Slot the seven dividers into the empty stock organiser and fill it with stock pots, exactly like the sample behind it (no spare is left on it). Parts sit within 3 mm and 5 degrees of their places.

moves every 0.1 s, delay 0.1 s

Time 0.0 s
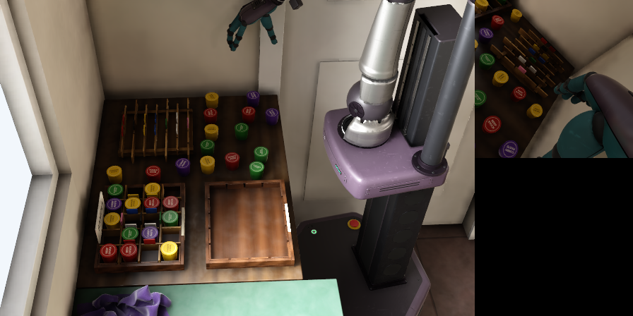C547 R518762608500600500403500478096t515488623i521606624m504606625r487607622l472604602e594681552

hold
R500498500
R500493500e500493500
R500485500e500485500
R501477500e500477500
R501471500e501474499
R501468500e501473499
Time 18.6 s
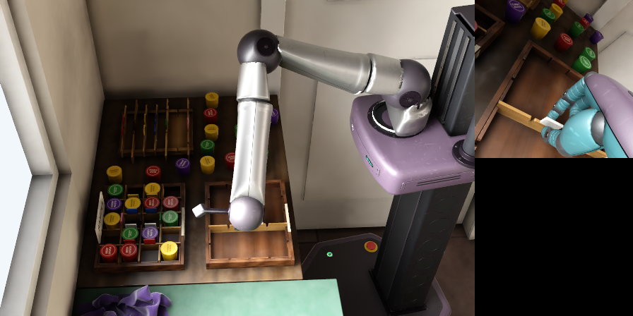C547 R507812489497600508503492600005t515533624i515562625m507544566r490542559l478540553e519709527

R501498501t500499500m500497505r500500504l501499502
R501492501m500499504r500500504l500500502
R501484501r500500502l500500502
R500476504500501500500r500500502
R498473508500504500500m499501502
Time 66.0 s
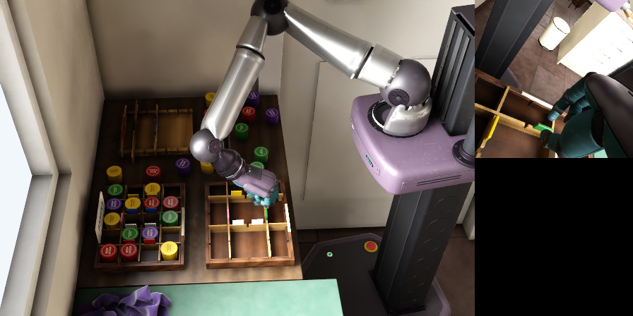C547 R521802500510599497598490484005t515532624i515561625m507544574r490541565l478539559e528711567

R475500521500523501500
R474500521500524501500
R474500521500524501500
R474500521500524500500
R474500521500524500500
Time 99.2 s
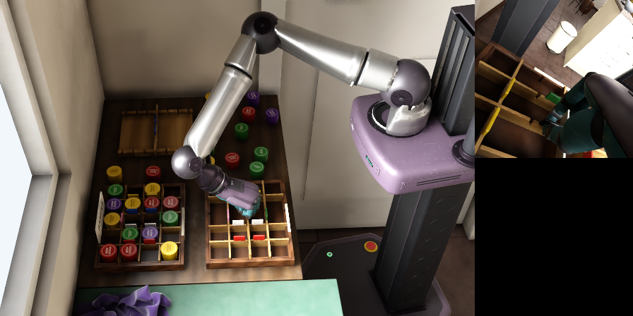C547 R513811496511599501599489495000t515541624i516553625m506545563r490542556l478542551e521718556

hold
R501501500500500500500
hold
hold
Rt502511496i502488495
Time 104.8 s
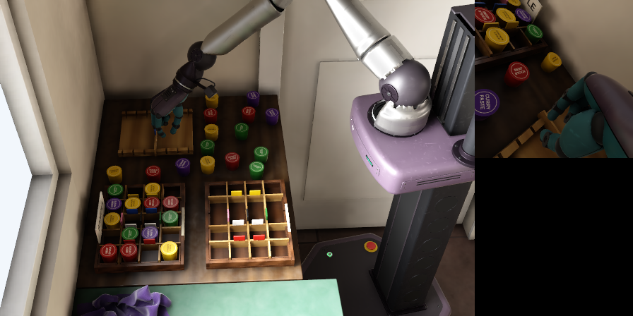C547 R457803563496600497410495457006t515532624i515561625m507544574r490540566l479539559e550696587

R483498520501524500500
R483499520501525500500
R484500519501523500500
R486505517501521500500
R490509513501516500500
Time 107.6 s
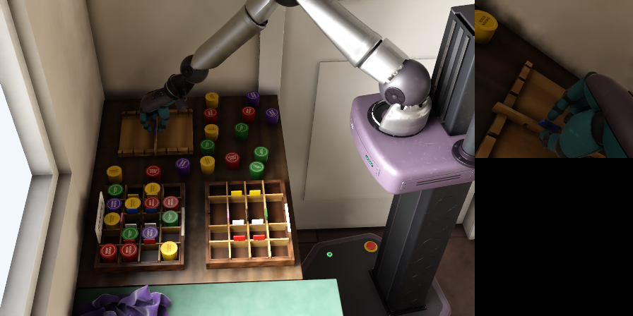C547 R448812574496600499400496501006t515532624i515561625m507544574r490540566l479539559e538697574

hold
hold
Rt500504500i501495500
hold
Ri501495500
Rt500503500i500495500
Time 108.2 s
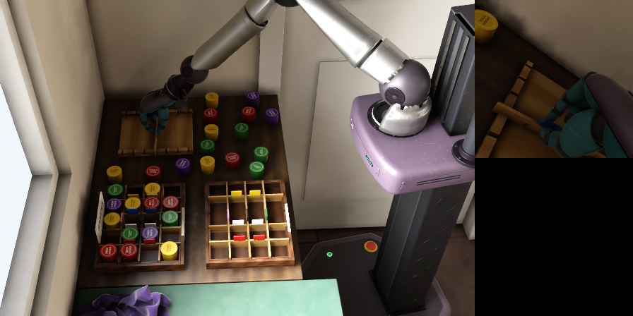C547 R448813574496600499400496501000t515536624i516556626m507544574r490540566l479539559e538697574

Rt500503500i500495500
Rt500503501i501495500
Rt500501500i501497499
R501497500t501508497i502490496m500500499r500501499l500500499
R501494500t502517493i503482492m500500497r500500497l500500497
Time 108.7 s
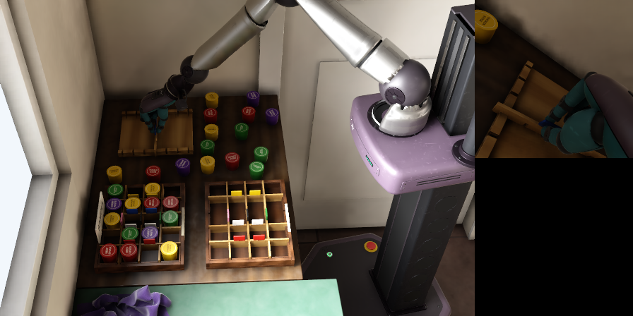C547 R448812574496600499400496501000t515536625i517550625m507544574r490540565l478539559e538697574

R501487500t503525489i504479489l501500497
R502480499t503526489i503482490m500500497r500500497
R502469499i504482490m500500497r500500497l501501498
R502461498t503523490i504480490m500500497l500500498
R507463493501496500500i504478489m500500497r500500497l500500498
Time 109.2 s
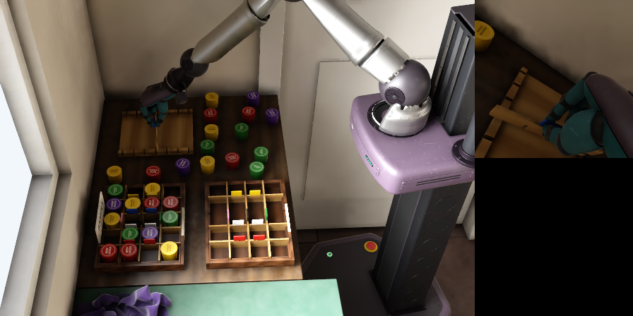C547 R448801574496600499400496501000t514540623i517552625m507544569r490540561l479540555e540690572

R514472486501492500500t504521491m500500497r500500497l500500498
R524484477500486500500
R532492469500481500500m500500497r500501498l500501498
R538497464500477500500
R540498461500476501500m500500497r500501498l500501498
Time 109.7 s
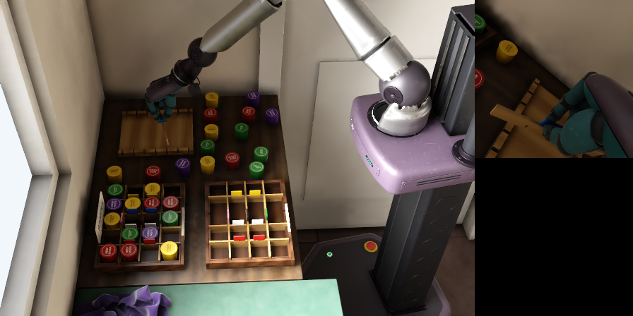C547 R457796565496600499402496481000t514540623i517552625m507544565r490541558l479541552e550684577

R540499460500475501500
R540499460500475501500
R540499460499475500500m500501499r499502499l500501500
R541499460499475500500
R541499461499475500500
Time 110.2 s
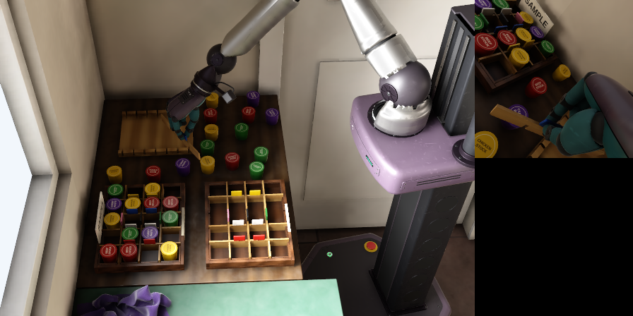C547 R476796546495600498417495445000t514540623i517552625m507545563r490542556l478542551e559685587

R541499460499475501500
R540500461499476501500
R540500460499476500500
R540499461500476500500
R541499460500475500500
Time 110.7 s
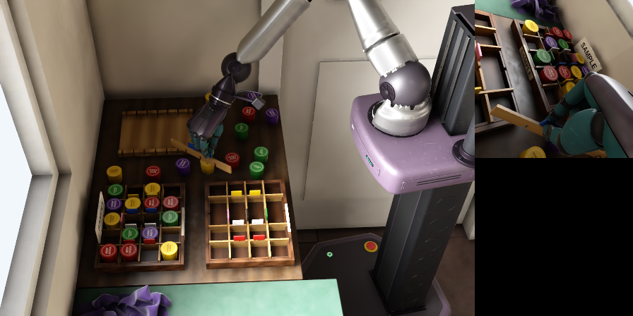C547 R490796531495600496439494421000t514540623i517552625m507545563r490543556l478542551e563688592

R541499460499475500500
R541500460499475500500
R540500461499476500500t505521491
R540499461499476500500
R539499461499476500500
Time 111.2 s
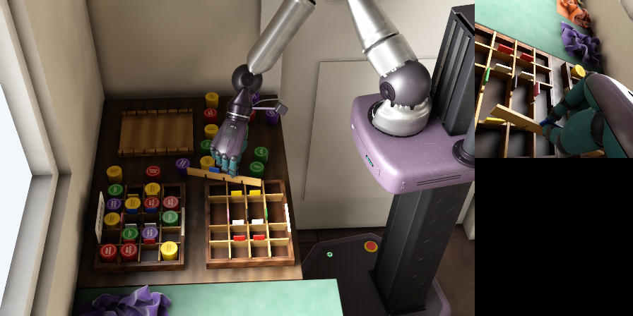C547 R507796514497600494470493405000t515540623i517552625m507545563r490543556l478542551e562690593

R537500464499477500500
R530506471499482500500
R522512479500487500500
R513515488500493500500
R507514495
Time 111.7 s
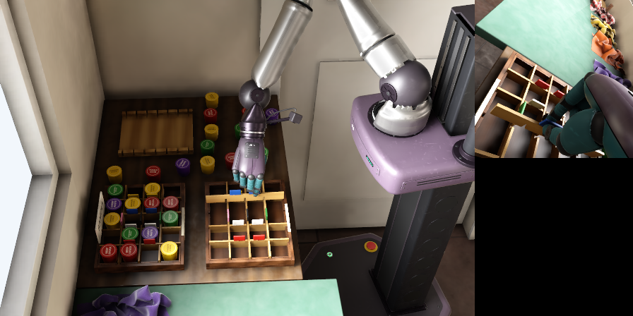C547 R519800502498600493495493400000t515539623i517552625m507545563r490543556l478542551e555693590

R503510498
hold
R501501500
hold
hold
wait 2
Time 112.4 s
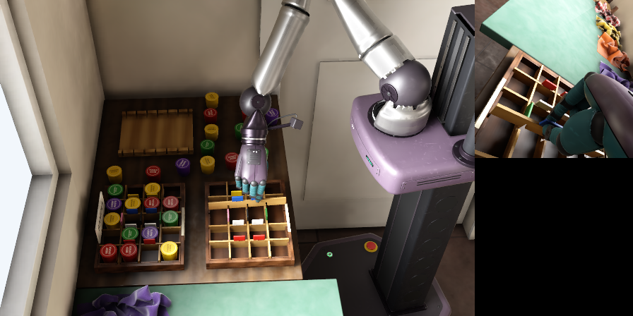C547 R519802502498600492495492400000t515539623i517552625m507545563r490543556l478542551e554695590

R500499501
hold
hold
R501500500
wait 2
R501502500497501500500
R501504501494503500500t506521491
R501505501
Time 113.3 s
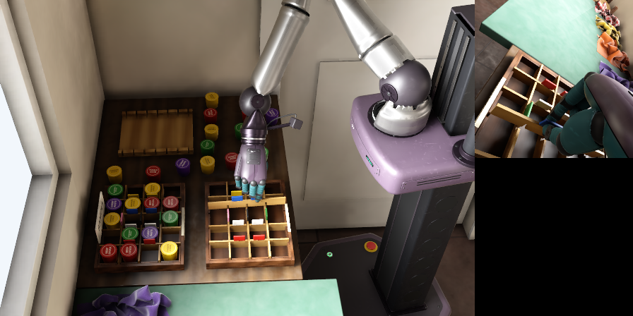C547 R519802502499599490494490401000t515539623i517552625m507545563r490543556l478542551e555698593

R501506500
R501508500499501500500
R501510499
R502509500
R501507500
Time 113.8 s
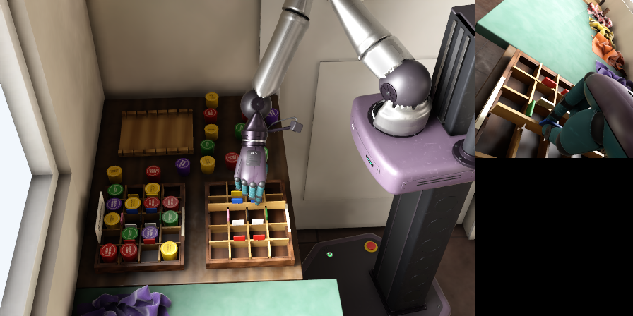C547 R519805502498599487492487401000t516539623i517552625m507545563r490543556l478542551e554703595

R501505500
R501504500
R501503500
R501503500
R501502500500500501500
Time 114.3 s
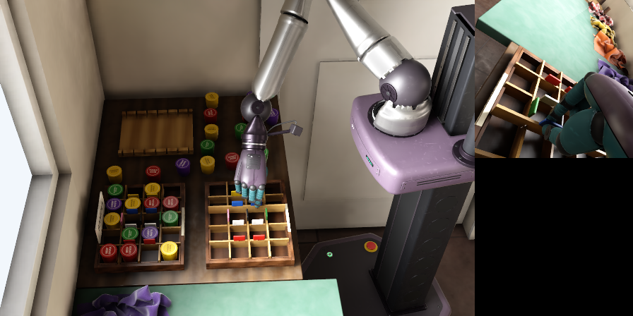C547 R519808502498599487492487401000t515539623i517552625m507545563r490543556l478542551e553704595

hold
hold
hold
R501502499
R501505499
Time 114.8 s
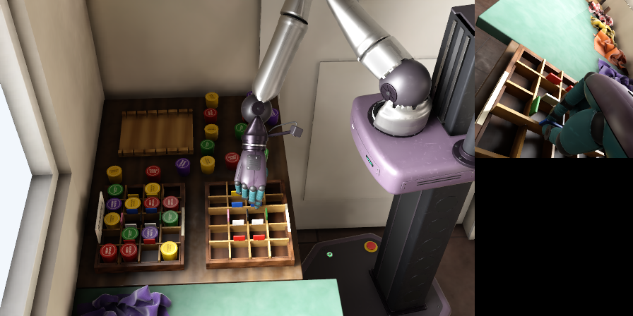C547 R519809502498599487492487401000t515539623i517552625m507545563r490543556l478542551e553705595

R501507500499500501500
R502507500
R502505500
R502504500500500501500
hold
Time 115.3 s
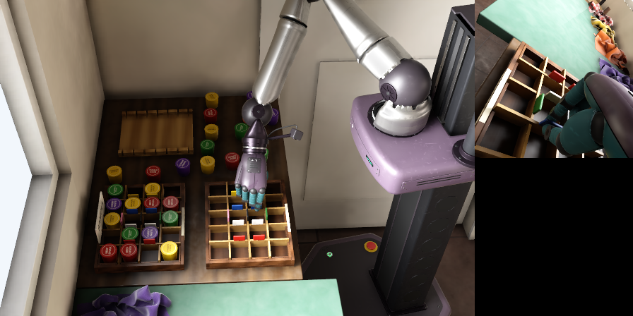C547 R519811502497599486493486401000t515539623i517552625m507545563r490543556l478542551e553707596

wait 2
Rt503511496i502489496
Rt500499500i500499500
Rt500498500i500502500
Rt500496500i499504499
Rt501490500i499512499m500500502r500499502l500499501
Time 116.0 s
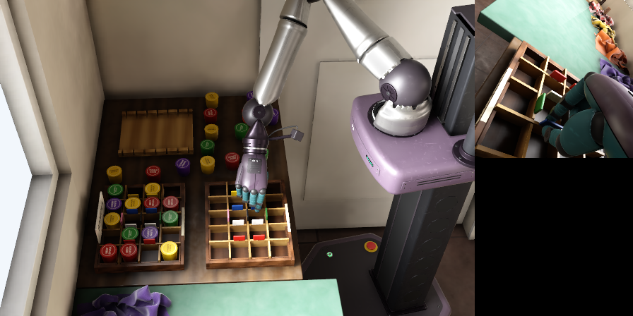C547 R519811502497599486493486401000t515536624i516555625m507545563r490543556l478542551e553707596

Rt501475500i499526499m500497504r500497503l501498505
Rt500481500i499522500m500500505r500498506l500499503
Rt499488500i499513500m500499507r500499504l501498505
Rm499500506r500500503l500499504
Rm499500506r500500502
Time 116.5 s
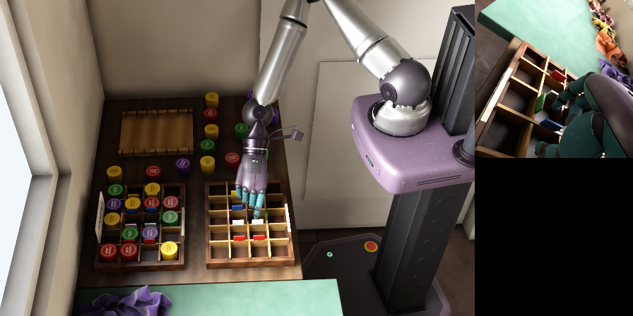C547 R519811502497599486493486401030t515516624i515578625m507543571r490540562l478539557e553708596

Rr500500502
Rr500500502l501500501
Rt500499501r500500502l501500501
Rr500500502
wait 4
R501496500
R501489500
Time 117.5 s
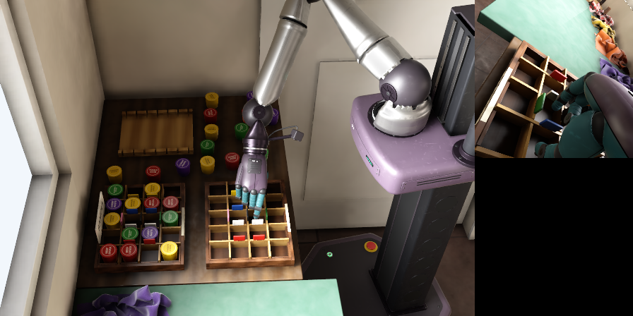C547 R519811502497599486493486401030t515516625i515578625m506544574r490540566l479539559e553707596

R499481501
R497476502
R489478505501501500500e507482497
R478485510e502488496
R463493517502502500500e496497495
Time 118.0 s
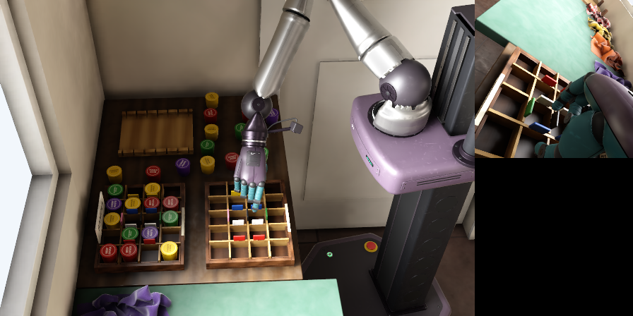C547 R517804503496599487492487401031t515516625i515578625m506544574r490540566l479539559e555701595

R450497523503503499500e491504495
R442499527503504499500e487508494
R439499528504504499500e484509492
R438499529504504499500e482511490
R437499529504504499500e480512488
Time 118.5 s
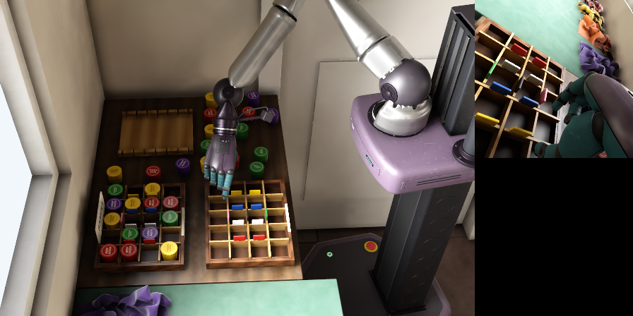C547 R495803514497600491488491401031t515516625i515578625m506544574r490540566l479539559e550704592

R437498529504504499500
R437498529504504500500
R437499529504504500500
R438499529504504499500
R443502526503503499500
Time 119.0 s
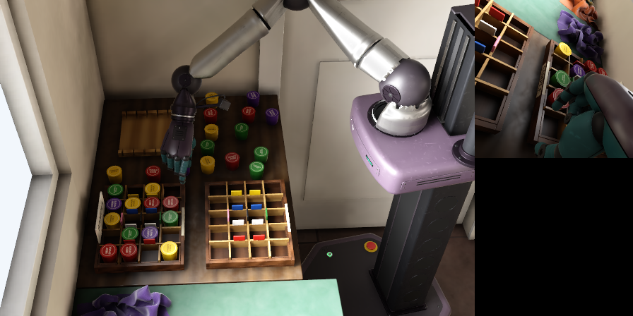C547 R468803526499600496482496402031t515516625i515578625m506544574r490540566l479539559e540711585

R452507522503503499500
R465512517
R478514511
R489512505501501501500
hold
